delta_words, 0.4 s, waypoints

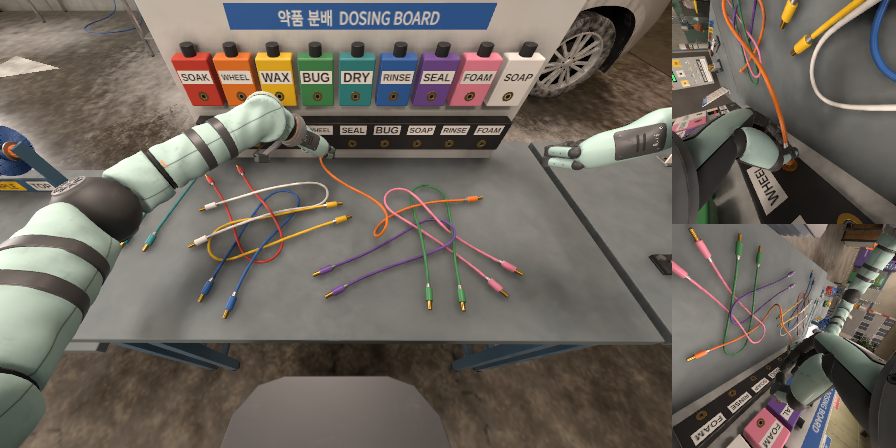R 343 249 320, 1 59 81, -95 27 -19, 0, tips 15 31 90, 16 47 91, 5 36 62. L -46 410 529, 0 68 74, -94 -25 22, 5, tips 17 -36 103, 15 -54 93, 3 -53 105. Base. Head 0 45. Camera 1327, 0 81 58, 100 0 0

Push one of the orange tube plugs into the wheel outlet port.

R right 0 open 1t499500500i500500500m499500500 L left 5 down 2 away 11 tipaway 0 close 5t501474485i501508498m501510496 B500500500
